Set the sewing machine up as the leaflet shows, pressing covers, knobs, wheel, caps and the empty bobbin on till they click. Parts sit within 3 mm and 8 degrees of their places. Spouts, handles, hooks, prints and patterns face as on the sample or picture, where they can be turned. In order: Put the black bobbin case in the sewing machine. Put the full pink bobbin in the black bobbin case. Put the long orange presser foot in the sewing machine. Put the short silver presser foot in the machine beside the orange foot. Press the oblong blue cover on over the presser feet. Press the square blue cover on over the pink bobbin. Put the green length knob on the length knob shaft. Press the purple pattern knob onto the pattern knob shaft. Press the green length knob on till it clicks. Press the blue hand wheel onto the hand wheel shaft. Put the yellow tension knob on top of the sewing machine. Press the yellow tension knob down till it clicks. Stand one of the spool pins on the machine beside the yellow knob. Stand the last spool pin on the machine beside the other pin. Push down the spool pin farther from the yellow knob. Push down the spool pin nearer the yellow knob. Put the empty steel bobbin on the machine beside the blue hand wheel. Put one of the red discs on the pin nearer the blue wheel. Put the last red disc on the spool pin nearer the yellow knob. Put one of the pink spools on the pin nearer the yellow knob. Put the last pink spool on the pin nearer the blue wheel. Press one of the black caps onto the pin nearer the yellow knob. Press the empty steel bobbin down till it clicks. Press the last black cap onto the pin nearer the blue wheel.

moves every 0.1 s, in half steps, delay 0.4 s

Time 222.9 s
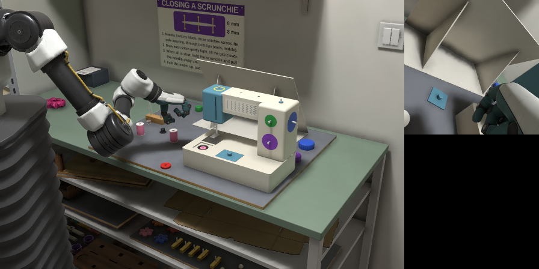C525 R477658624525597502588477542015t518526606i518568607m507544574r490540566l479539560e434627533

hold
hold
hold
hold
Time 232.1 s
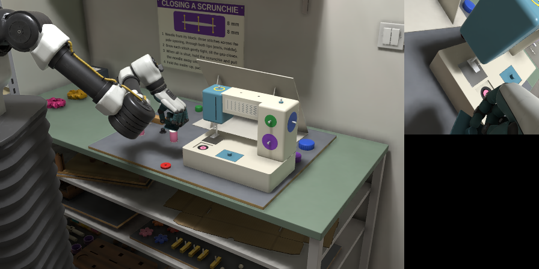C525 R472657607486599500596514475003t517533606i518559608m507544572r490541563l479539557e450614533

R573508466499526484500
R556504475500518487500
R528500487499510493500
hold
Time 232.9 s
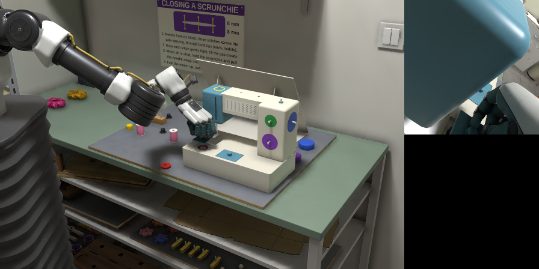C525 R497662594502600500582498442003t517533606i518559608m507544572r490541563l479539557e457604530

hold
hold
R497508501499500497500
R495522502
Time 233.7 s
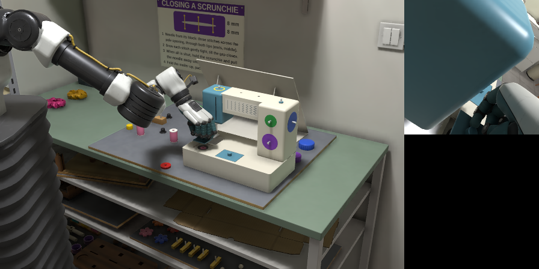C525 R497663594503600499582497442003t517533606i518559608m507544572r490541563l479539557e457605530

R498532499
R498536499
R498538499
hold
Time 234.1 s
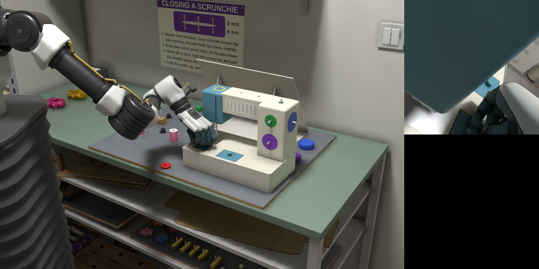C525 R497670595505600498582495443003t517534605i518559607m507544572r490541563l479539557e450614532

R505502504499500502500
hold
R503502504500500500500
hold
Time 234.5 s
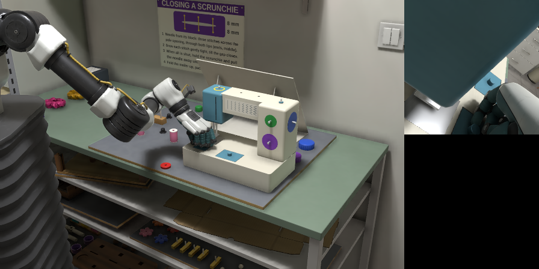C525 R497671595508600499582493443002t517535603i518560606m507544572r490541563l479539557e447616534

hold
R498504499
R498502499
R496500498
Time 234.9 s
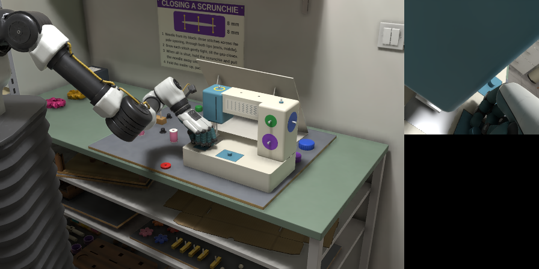C525 R497670595507600499582494443002t515534605i518559607m507544572r490541563l479539557e448616534

R496498498
hold
hold
R495498497499500502500t501501500
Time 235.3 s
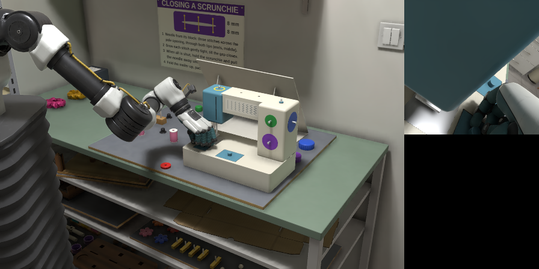C525 R497670595507600499582494443002t516534605i518559607m507544572r490541563l479539557e448616533

R494498495498500504500t501503499i501495498m500500498r500500499l500500499
R494494495t501505498i501494497m500500497r500500497l500500498
R495490497m500500497
R495490497499502502500i501493497m500500497r500500497l501501498
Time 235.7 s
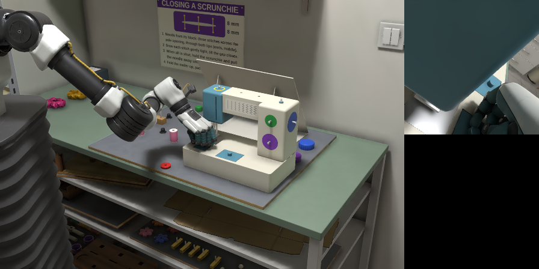C525 R497670595507600499582494443002t517534605i518559608m507544572r490541563l479539557e448615533

R495490497t500505498m500500497r500500497l501501498
Rm500500497l500501498
Rm500500497r499501497l500500498
hold
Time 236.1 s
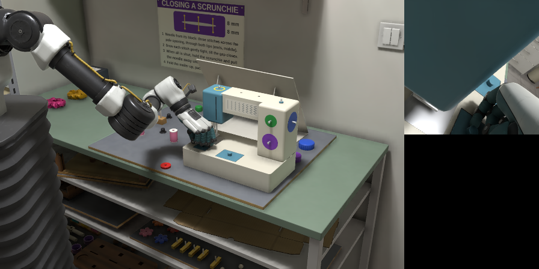C525 R497670595505600498582495443002t518534605i518559608m507544569r490541561l479539555e449614532

Rm500501498l500501498
hold
Rt499505498m500501499r500501499l500501499
hold
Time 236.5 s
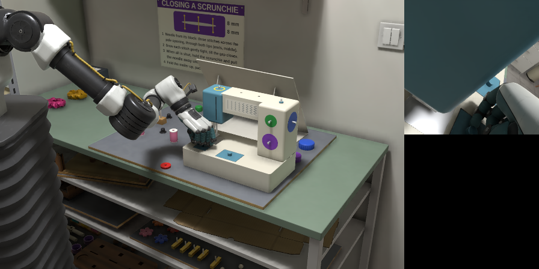C525 R497670595505600498582495443002t518534606i518558608m507544565r490541558l479540553e450614532

hold
hold
hold
hold
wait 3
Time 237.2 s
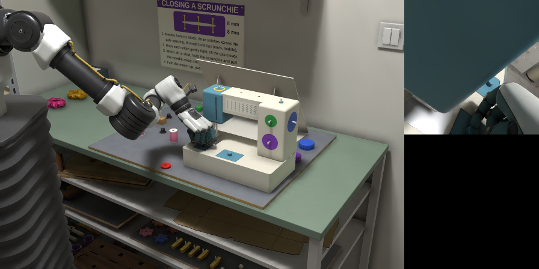C525 R497670595505600498582495443002t517535606i518559608m507545563r490542556l478542551e450614532

hold
hold
Rt499504498i501494497
Rt500501499i501498499
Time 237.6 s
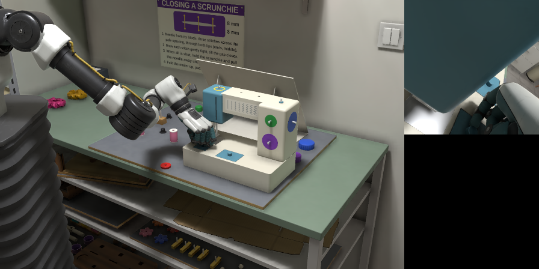C525 R497670595505600498582495443002t517535606i518559608m507545563r490542556l478542551e450614532

Rt500499500i500501500
Rt500496502i499503500
Rt500495501i499505499
Rt500493501i499508499m500499504r500498503l500500502
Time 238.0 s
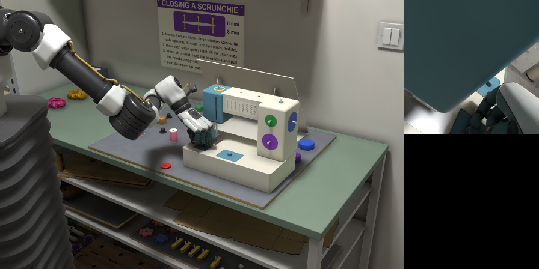C525 R497670595505600498582495443002t517535606i518559609m507545563r490542556l478542551e450614532

Rt500496500i499506499m500498507r500498506l500499503
Rt500498499i500502500m500498508r500500505l501497504
R499496502m499500506r500500503l501498505
R499484502i500499500m499500504r500500502l500500503
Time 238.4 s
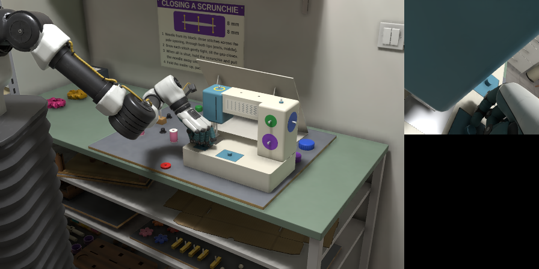C525 R496669594505600498582495443007t517531607i518562609m507545563r490542556l478542551e450614532

R497468501r500500502l500500503
R497458501r500500502
R497458501m500500501r500500502
R497472501r500500502l501500501
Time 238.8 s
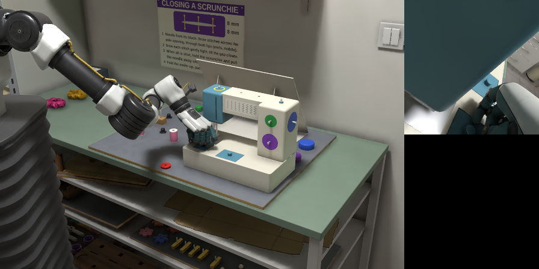C525 R496669594505600498582495443013t517527606i517567608m507543571r490541562l479539556e450613532

R498484499
hold
R499496502r500499501
hold
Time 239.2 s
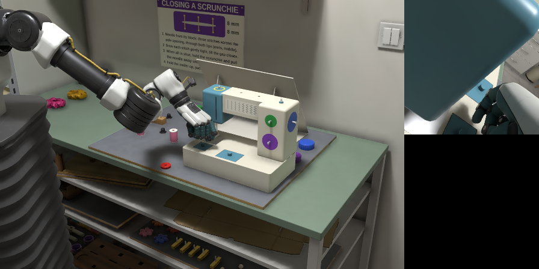C525 R496663594505600498582495443013t517527606i517567608m506543574r490541564l478539558e454608531

hold
hold
hold
Rt501498504i500504506m500500505
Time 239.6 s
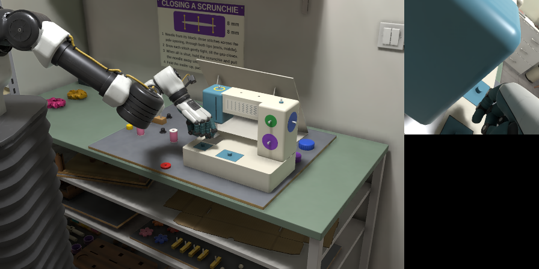C525 R496661594505600498582495443013t517527606i517567608m506543574r490541566l479539559e456606531

Rt501488514i499515514m499505522
Rt500475518i501528516m499527543
Rt499467512i507532509m500552544
Rt500474503i504520502m501552527
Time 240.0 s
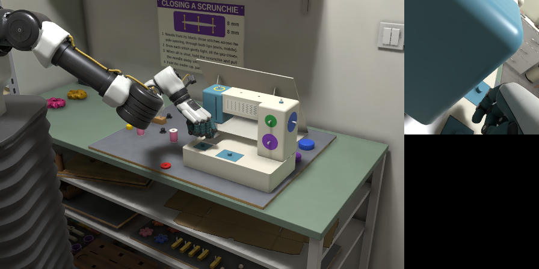C525 R496662594505600498582495443013t517527606i517567608m506543574r490540566l479539559e456606531

Rt498486499i505509499m501538508
Rt498494498i502503499m501518500
Rt498497499
hold
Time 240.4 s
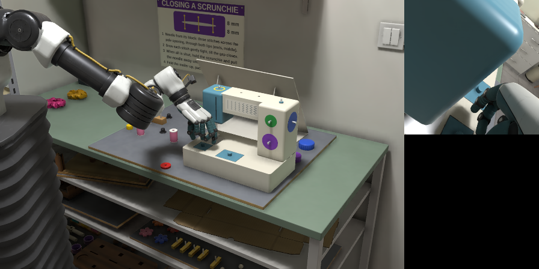C525 R496662594505600498582495443063t517503625i519596625m505567618r490540566l479539559e456606531

hold
R496488503498496495500t500517502i500485502m500489500
R493478506499490488500i500483502m500488500
R482468511497484483500t500515501i500486501m500488500
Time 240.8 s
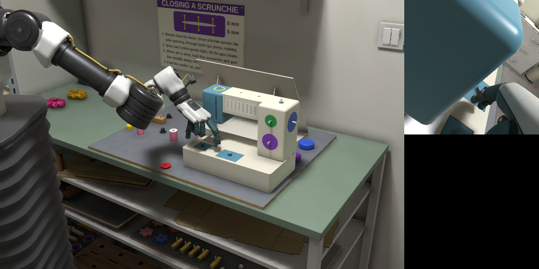C525 R496662594505600498582495443096t515489623i523605624m506605625r490540566l479539559e456606531

R468466512499478479500t500511500i500490500m500488500
R442474506496472480500t500512500i500490500m500488500
R421488494497470483500t500511500i500490500m500488500
R412506476493474490500t500504500i500496500m500489500
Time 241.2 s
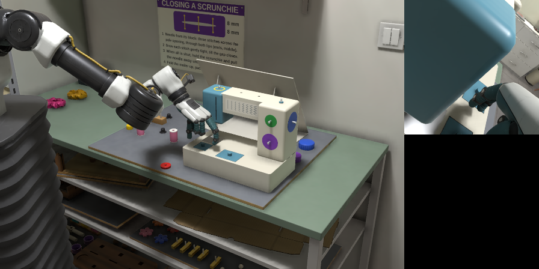C525 R496660595508600498583492445080t515500625i523593626m506597625r490540566l479539559e455606530

R418518462491480496500t500502500i500495500m500495500
R437524460489488499500t500498500i500499500m500499500
R458520467490494502500t500505499i500495499m500498499r500500499
R478512481493498501500t500503500i500499500m500498500r500501500
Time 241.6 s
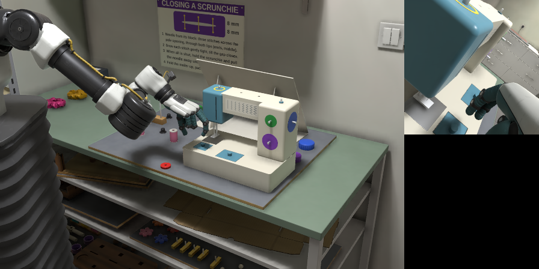C525 R488655596520598498589481460052t515514625i523580626m506583625r490540566l479539559e449613526

Rt500507499i500496499m500496499r500500499
R497498501t499500500i500501500m500500501r500500501
Rt500499500
Rm500501500
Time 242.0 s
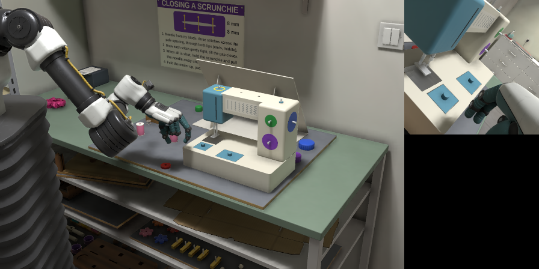C525 R476659589522597495592477469046t515516625i523576626m506578625r490540566l479539559e439620519

hold
hold
R497498505r500500499
hold
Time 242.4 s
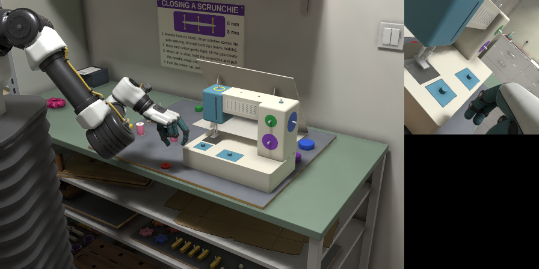C525 R475660587522597493593477470041t515519624i523575625m506576626r490540566l479539559e438621518

hold
hold
hold
hold
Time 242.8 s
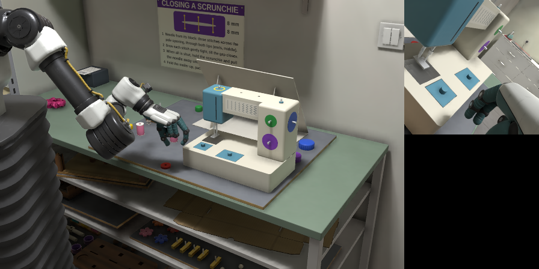C525 R475660588522597493593477470042t515518624i523576625m506576625r490540566l479539559e438621518

B500499503
B500494512
B501487526
B502479542
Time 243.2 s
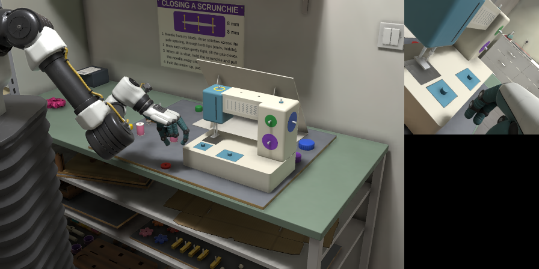C525 R475660588522597493593477470042t515518624i523576625m506576625r490540566l479539559e437621518

B502473555
B503467565
B504464573
B504462577
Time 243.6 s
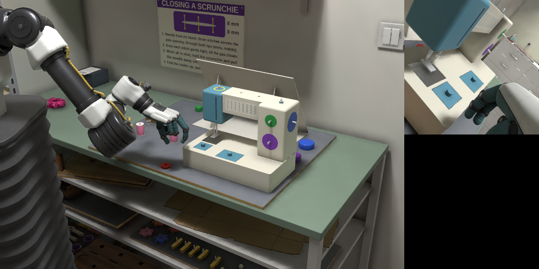C525 R474659592522597494593477473042t515518624i523576625m506576625r490540566l479539559e441621521

B504462577
B504463575
B504466569
B503471559
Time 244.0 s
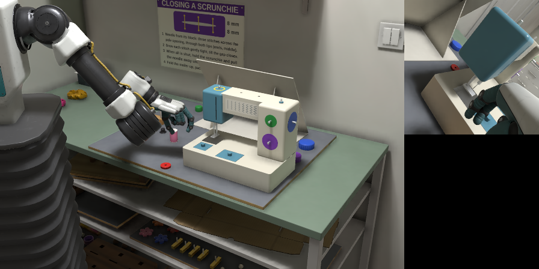C525 R478660615523597498597477490042t515518624i523576625m506576625r490540566l479539559e456621539

B502477547
R494496499 B501484535
B500491519
hold
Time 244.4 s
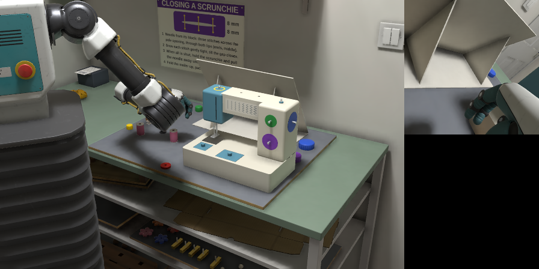C525 R475660643523597503597477511042t515518624i523576625m506576625r490540566l479539559e469621564

hold
hold
hold
hold
